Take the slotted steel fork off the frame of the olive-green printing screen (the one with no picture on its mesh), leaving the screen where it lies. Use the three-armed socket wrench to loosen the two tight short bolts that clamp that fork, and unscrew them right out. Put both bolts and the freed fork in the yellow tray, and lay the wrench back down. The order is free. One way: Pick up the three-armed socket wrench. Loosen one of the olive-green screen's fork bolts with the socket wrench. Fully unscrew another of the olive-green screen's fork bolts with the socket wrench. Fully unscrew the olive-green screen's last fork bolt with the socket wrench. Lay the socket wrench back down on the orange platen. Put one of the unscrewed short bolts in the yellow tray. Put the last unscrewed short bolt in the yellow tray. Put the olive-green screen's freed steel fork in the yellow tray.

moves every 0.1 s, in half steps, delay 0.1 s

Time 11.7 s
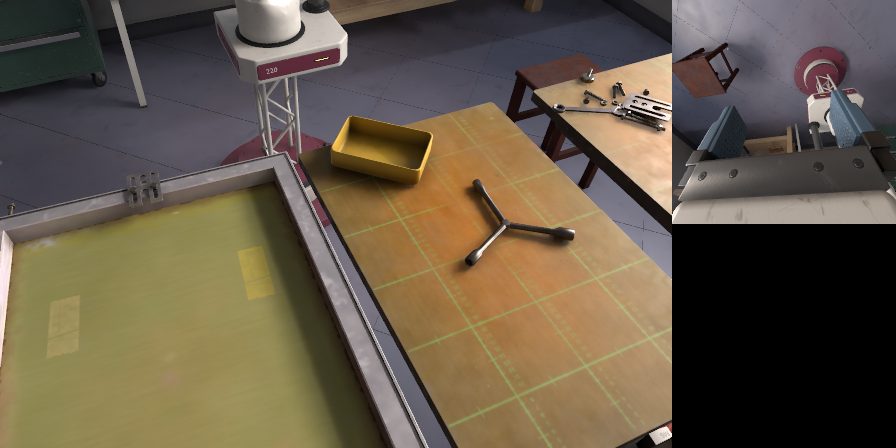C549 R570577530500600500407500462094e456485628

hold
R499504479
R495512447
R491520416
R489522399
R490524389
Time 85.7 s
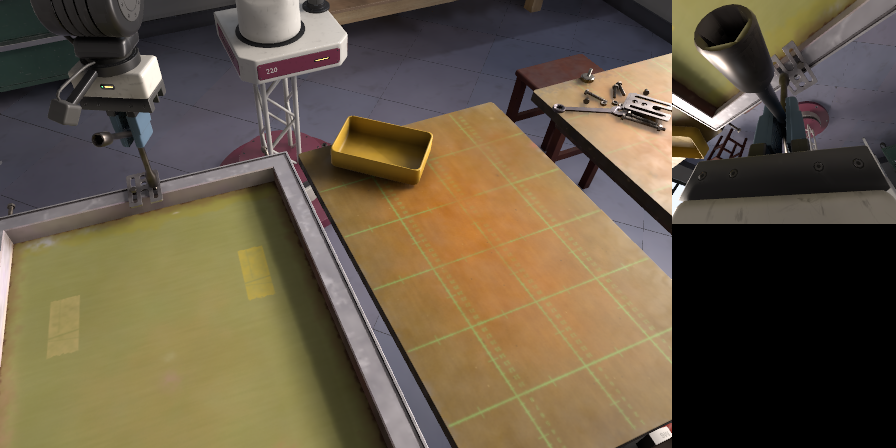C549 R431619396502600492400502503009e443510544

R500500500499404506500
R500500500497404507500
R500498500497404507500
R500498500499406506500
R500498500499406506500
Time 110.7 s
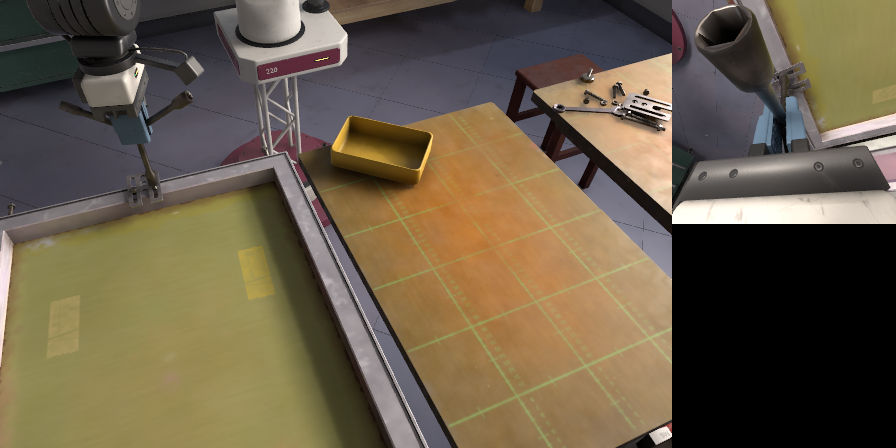C549 R431619396503600494518493402009e443510544

R500498500499406506500
R500498500499416506500
R502498499499430506500
R501494502499458503500
R501486502500492500500
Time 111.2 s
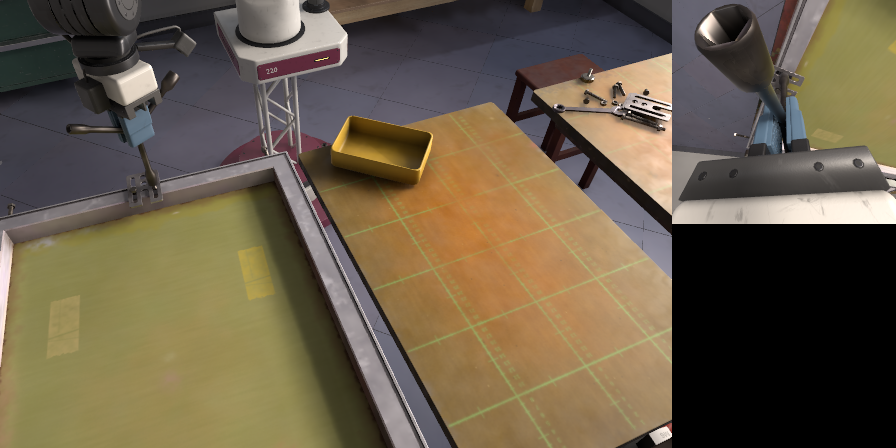C549 R431618396502600494581495441009e443510543

R501484502501518497500
R500490500502536496500
R498498501502556496500
R498500501502576496500
R500498500501588494500
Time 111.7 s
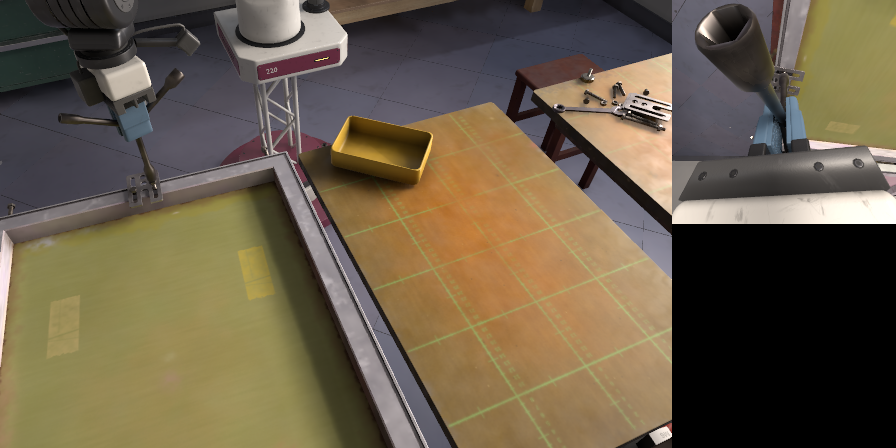C549 R431616396503600494559494419009e443510544

R500498500501594494500
R500498500501596494500
R500500500501596494500
R500500500503596493500
R500500500502594492500
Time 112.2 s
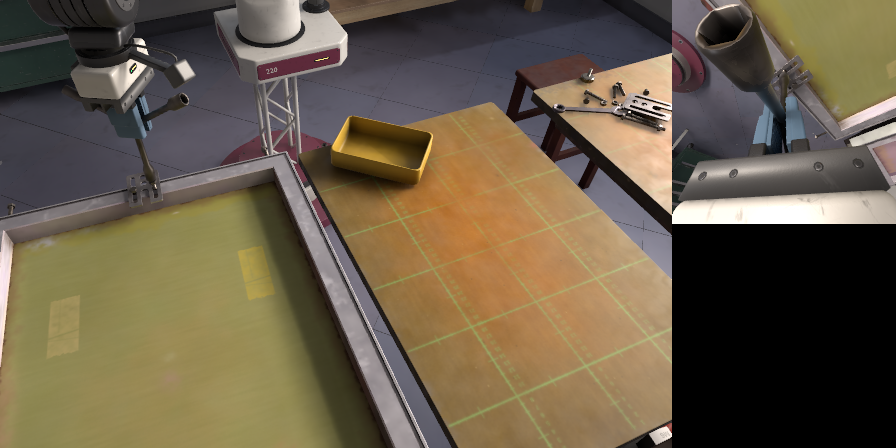C549 R431616396503600493475494403009e443509545

R500498500501594494500
R501498502501594494500
R500500500501592494500
R500500500501592494500
R502500499503594493500
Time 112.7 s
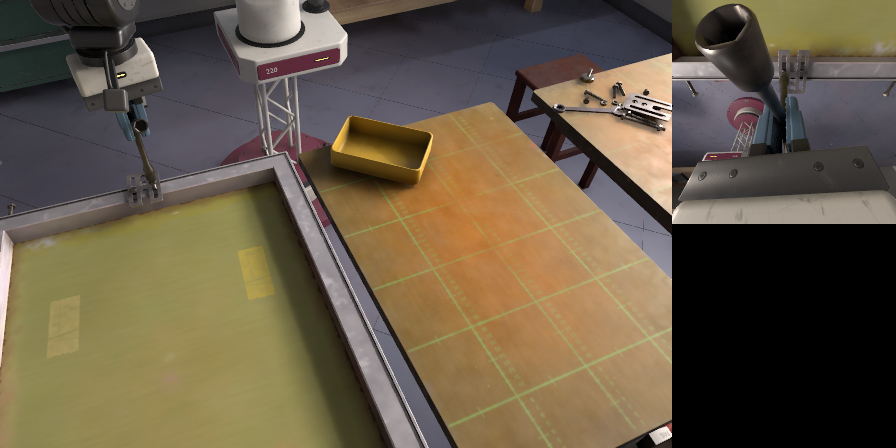C549 R431616396502600493409499458009e443509545

R500500500502594492500
R500500500500592493500
R500498500501592494500
R500498500501594494500
R500500500501594494500
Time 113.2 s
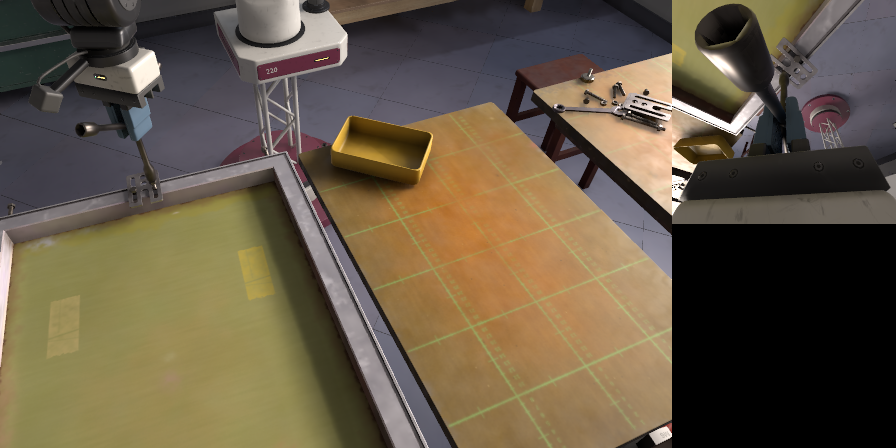C549 R431616396501600493409504542009e443509545

R500500500501592494500
R500500500503592493500
R500498500502594492500
R496500500502598487500
R488500503504604479500
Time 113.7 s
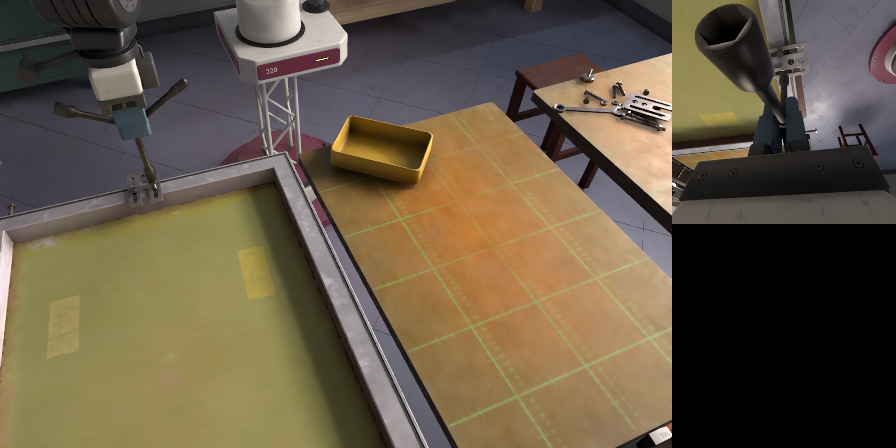C549 R431616396502600493475507597009e443510545

R485500507499608472500
R487500513495610473500e486478523
R492502517491604475500
R496504521490594476500
R498502520486580481500
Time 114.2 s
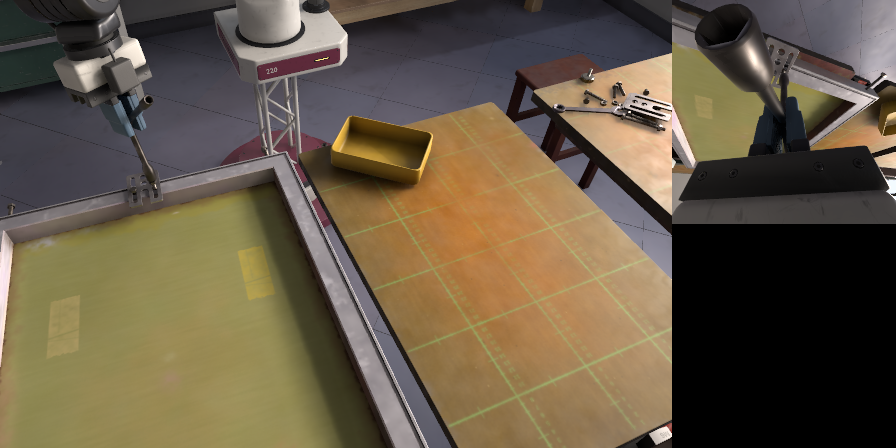C549 R428617399515597481568504573009e440506549

R501504521485564483500
R501506516489540490500
R500504507
R502504499
R501502494500500500500
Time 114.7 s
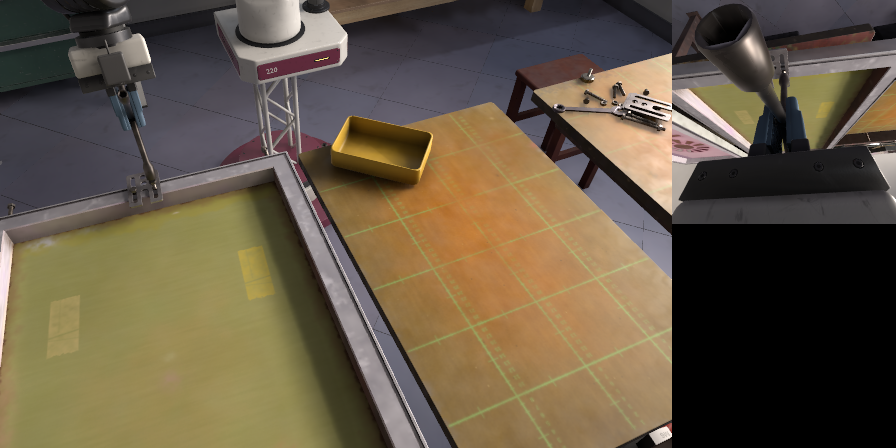C549 R428618403514593467591501541009e440502558

R504500491504500502500
R506498487512500504500
R508498483519500507500
R508498483520500509500
R508498486519500507500
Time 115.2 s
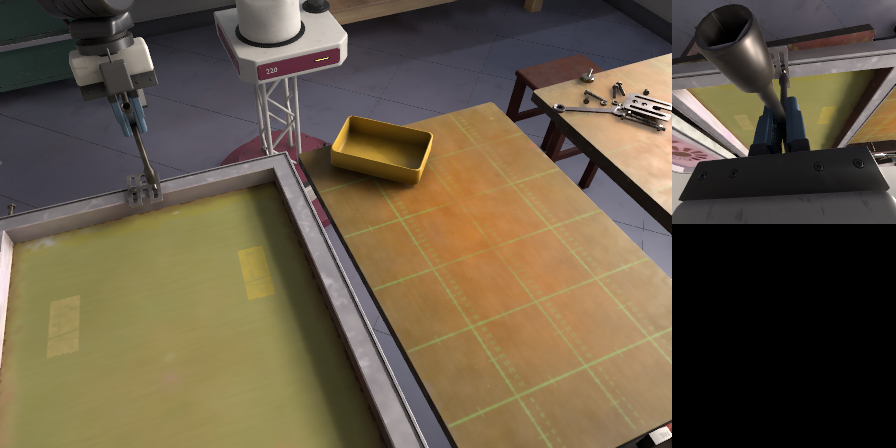C549 R429618400509597476592501540009e441504554

R506500487519500507500
R504500488519500507500
R504502488520500509500
R504500491513500506500
R502502496507500503500
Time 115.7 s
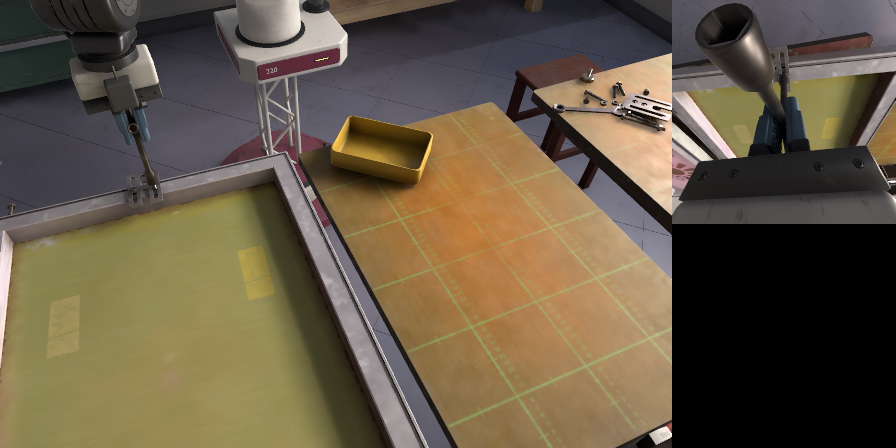C549 R431618396502600493592501540009e443508545

hold
hold
R500498500498476501500
R500498500499452503500
R500498500499430506500
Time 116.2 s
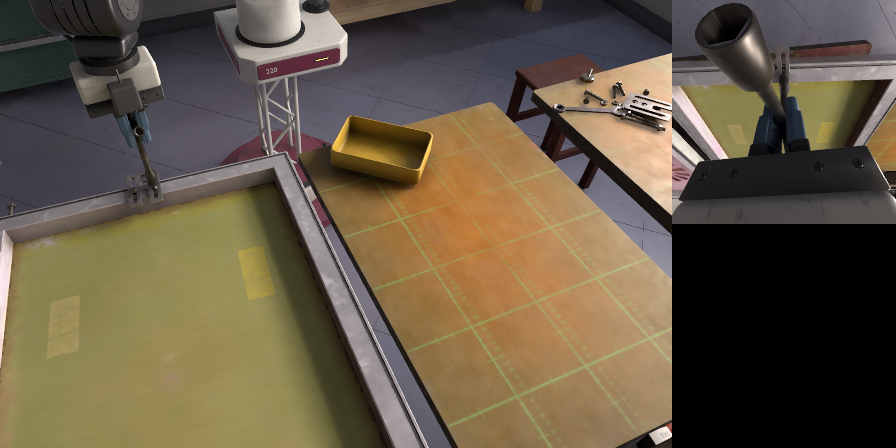C549 R431618396502600494586502551009e443509543

R502500499499416506500
R502498499499408506500
R500500500499404506500
R500498500499404506500
R500498500499404506500
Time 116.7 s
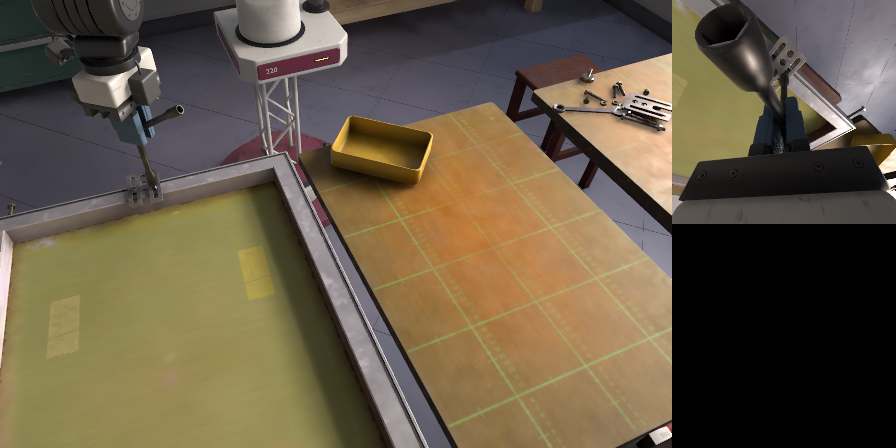C549 R431618396501600494531506595009e443509543

R500498500497404507500
R500500500497404507500
R501500502499404506500
R501498502499404506500
R500498500499404506500
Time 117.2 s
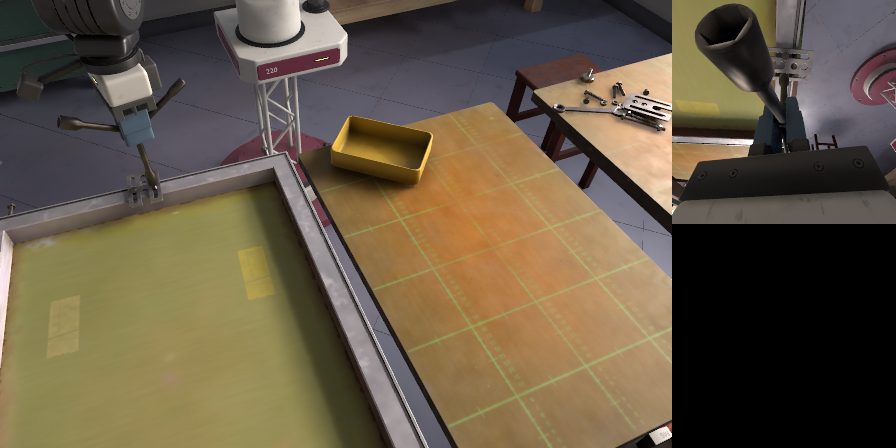C549 R431618396501600493437506577009e443509544

R500500500499404506500
R500500500499404506500
R500500500497404507500
R500500500497404507500
R500500500500404507500
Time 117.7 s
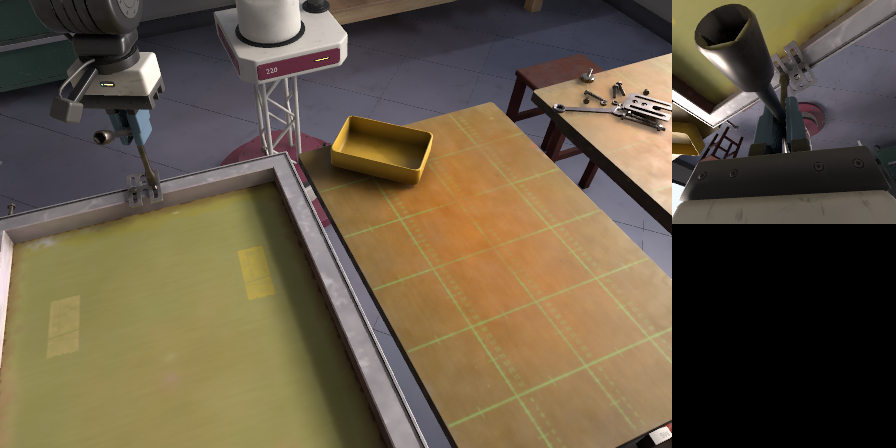C549 R431618396502600492400502499009e443509544

R500498500500404507500
R500498500497404507500
R500498500497404507500
R500500500499404506500
R500500500499404506500
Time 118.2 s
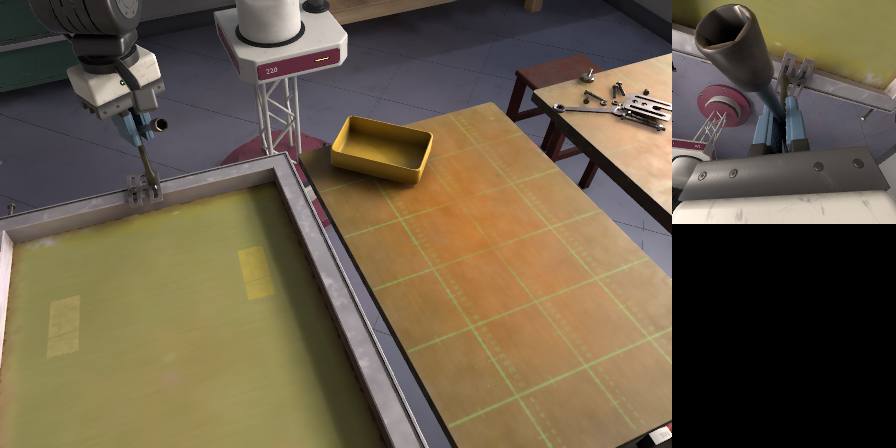C549 R431618396503600493439496421009e443509544

R500498500497404507500
R500498500497404507500
R500498500499410506500
R500498500499422506500
R500494500498446504500
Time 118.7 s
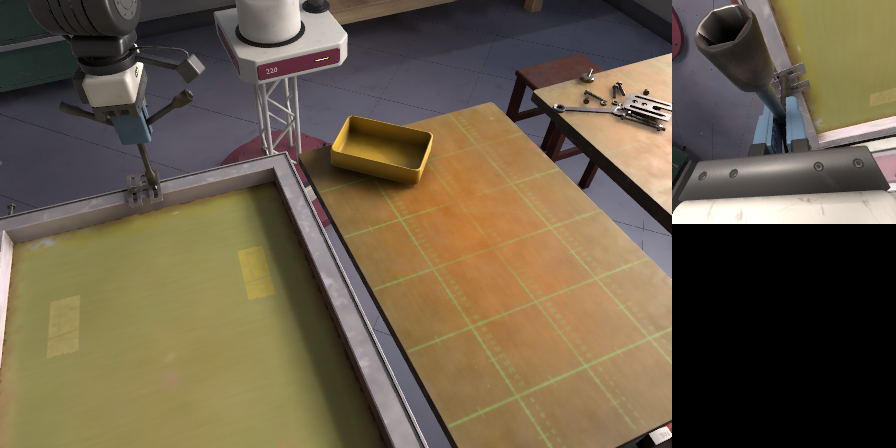C549 R431618396503600494521493402009e443510544

R500488500498480501500
R500484500500510500500
R500488500502530499500
R501492502502548496500
R501494502501568494500
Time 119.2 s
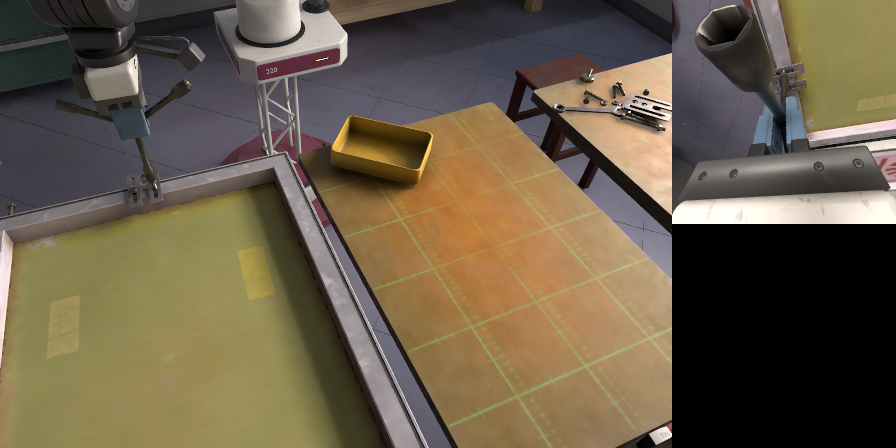C549 R431616396503600494522493403009e443509544

R498496501501584494500
R497496499501590494500
R497496499501592494500
R497498499503594493500
R494500499503594493500
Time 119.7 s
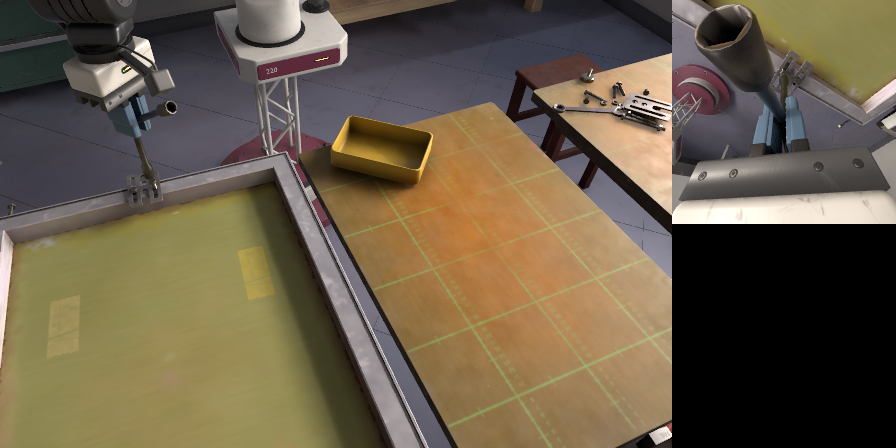C549 R430615396502600493445495417009e443509545

R492500498501594494500
R491498496501594494500
R491498496500594493500
R491500496500594493500
R491500496501594494500
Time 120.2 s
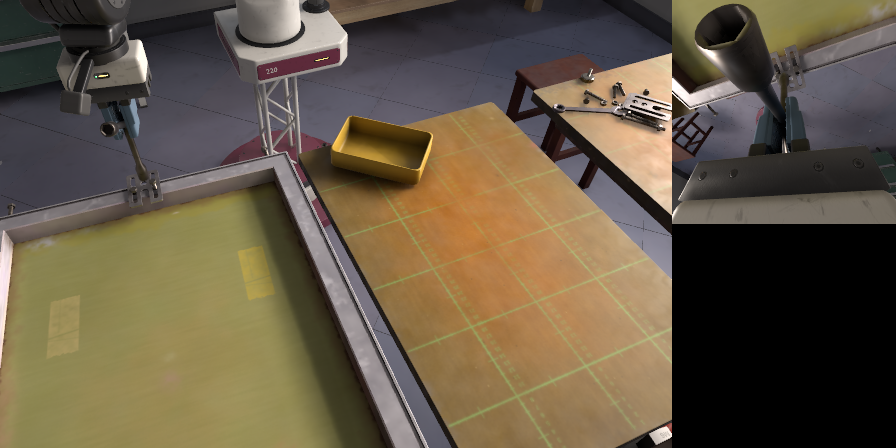C549 R428615395502600492401501489009e442509545

R489500497503594493500
R488498496503594493500
R490498495501594494500
R491498496501594494500
R492498498500594493500e497494495
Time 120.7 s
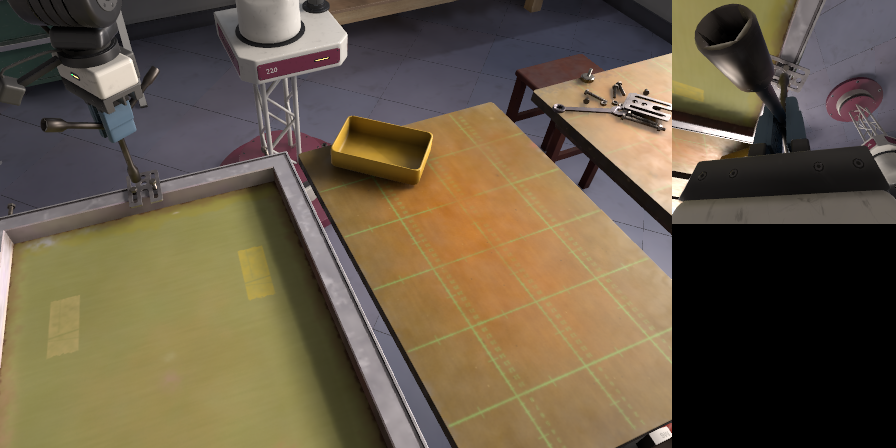C549 R426615394501600493429506570009e441510543

R492500498501594494500
R492502498504596491500
R487500501503600482500
R484502505499606475500
R486506508495608473500
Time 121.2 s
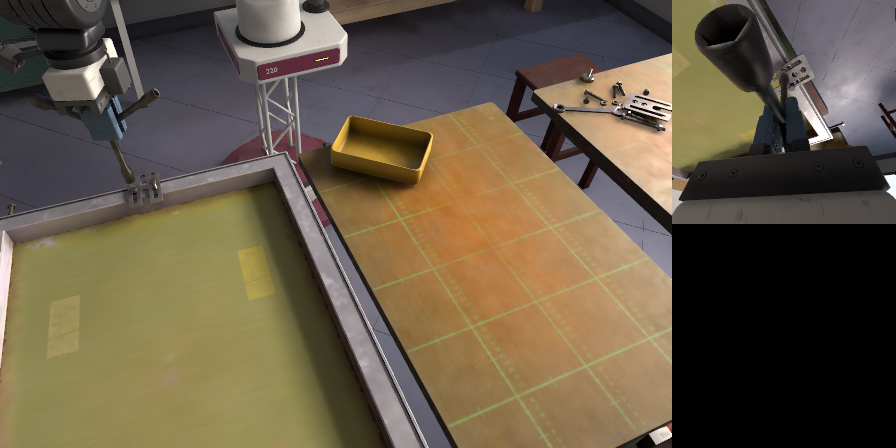C549 R422615394506600493513507599009e439510543

R490510513493604474500
R494512520490594476500
R499512522486582481500
R501510521483568484500
R502512518485548488500
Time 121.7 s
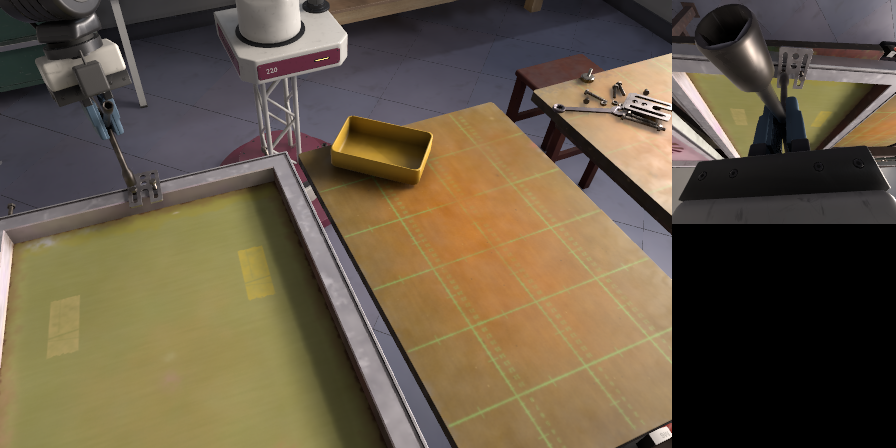C549 R421618398514595473585502553009e437506551

R501510509493524493500
R501506502
R501504497
R501500494501500502500
R504500491504500502500
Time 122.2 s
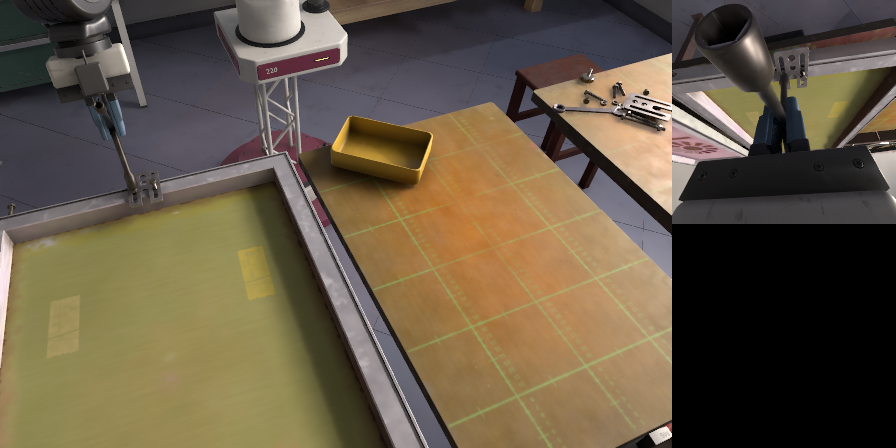C549 R421620400513593466592500538009e438504555

R506498487510500505500
R507496484519500507500
R507494484520500509500
R507498489516500507500
R504500491512500504500
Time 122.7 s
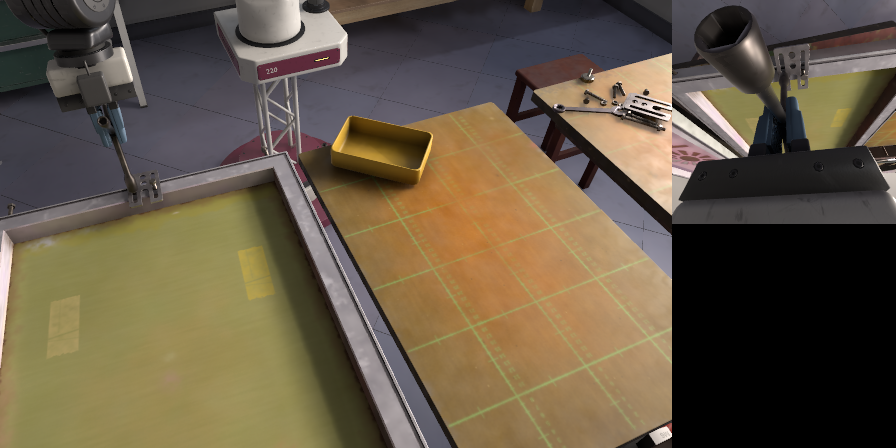C549 R423620396508597479593501538009e439507549

R502502492511500503500
R502500492512500504500
R504502488517500508500
R505504490517500508500
R503504493509500504500
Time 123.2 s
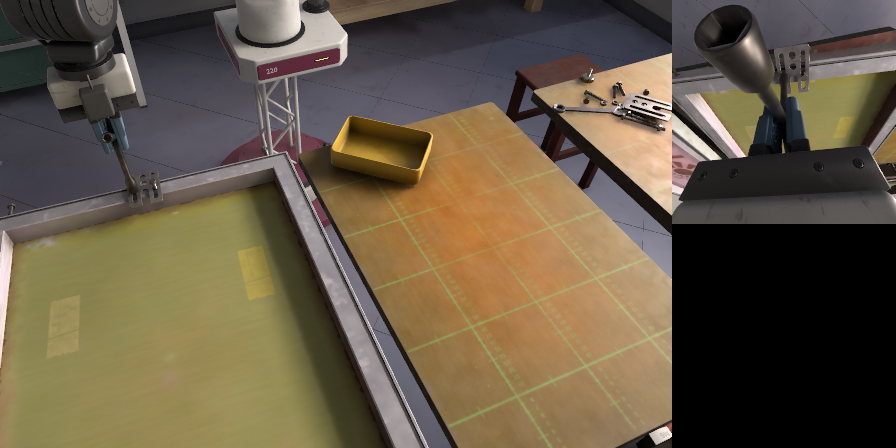C549 R423620394502600492593501538009e440510542

hold
hold
R502502499498478501500
R502500499499454503500
R500500500499432506500
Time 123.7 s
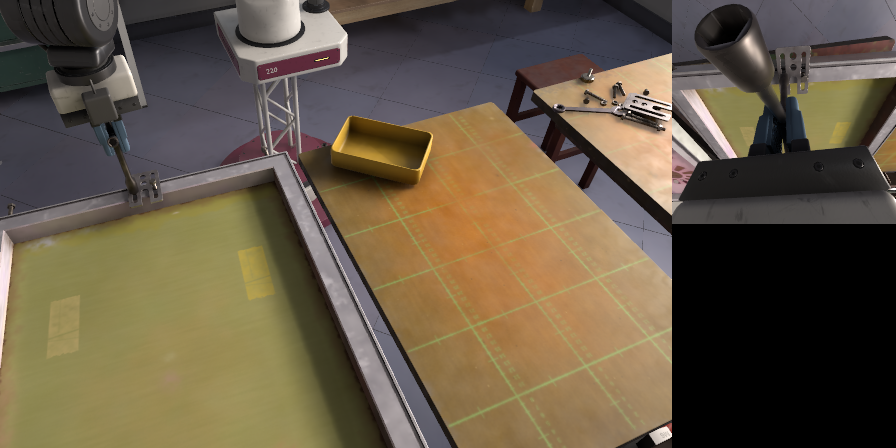C549 R424620393501600494588501548009e440512540

R500500500499418506500
R501500502499410506500
R500500500499408506500
R500500500499406506500
R500500500499404506500
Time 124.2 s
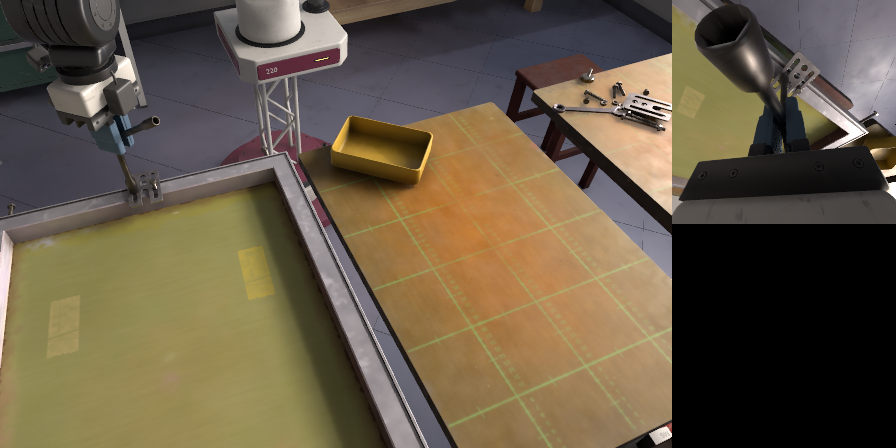C549 R424620393501600494527506596009e440511540

R500500500497404507500
R500500500497406507500
R500500500499406506500
R500500500499404506500
R500500500499404506500
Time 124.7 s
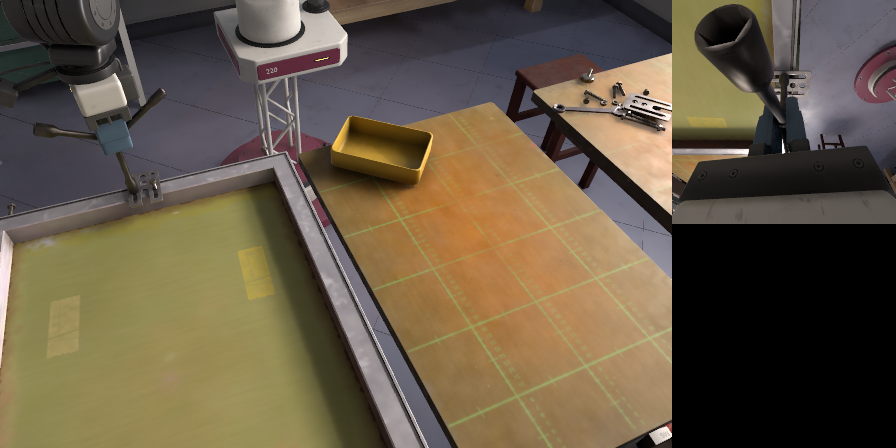C549 R424620393501600493442506581009e440511541

R500500500499404506500
R500500500497404507500
R500500500497406507500
R500500500499406506500
R500500500499404506500
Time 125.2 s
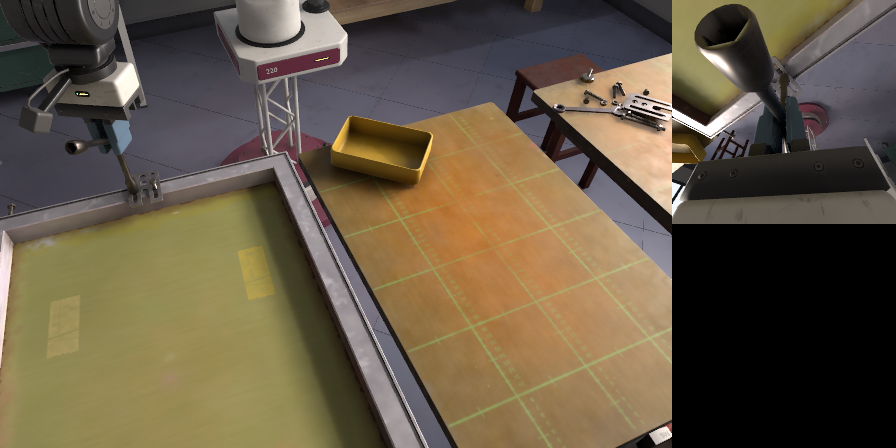C549 R424620393502600493400502506009e440511541

R500500500497404507500
R501500502497406507500
R500500500499406506500
R500500500500404507500
R500498500498404508500
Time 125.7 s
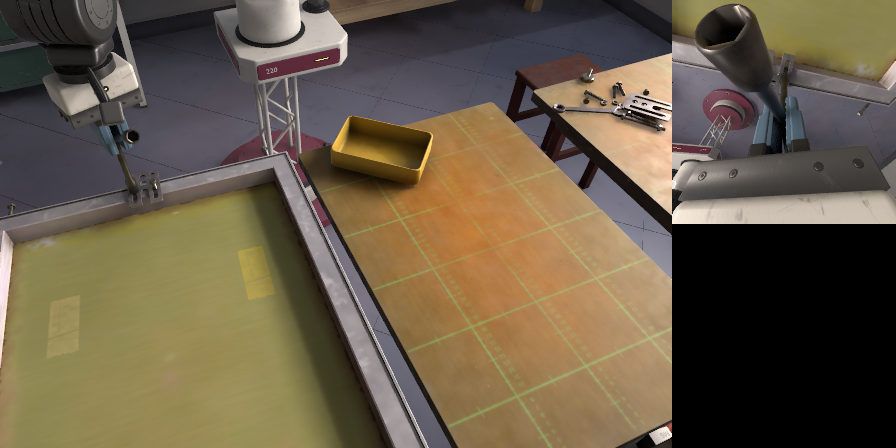C549 R424620393503600493433497426009e440512541

R500498500497404507500
R500498500499404506500
R500498500499406506500
R502498499499406506500
R500498500499406506500
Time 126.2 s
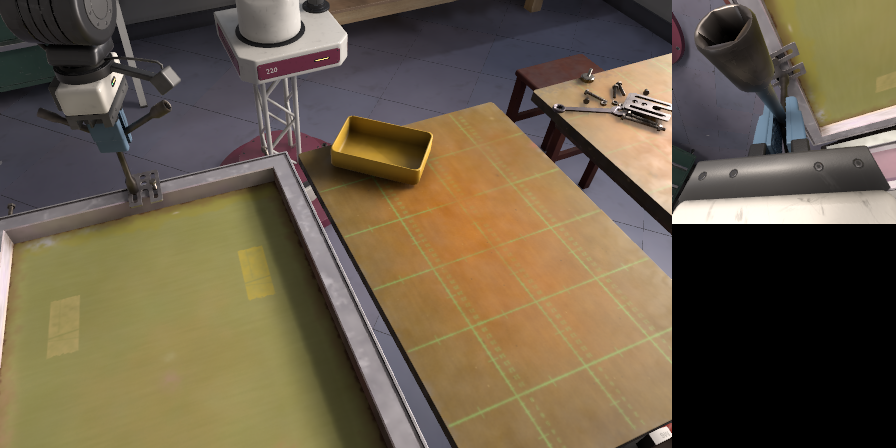C549 R424620393503600494516493401009e440512541

R500500500499406506500
R500500500499414506500e501494497
R500500500498428504500
R500492500499458503500
R500486500500492500500
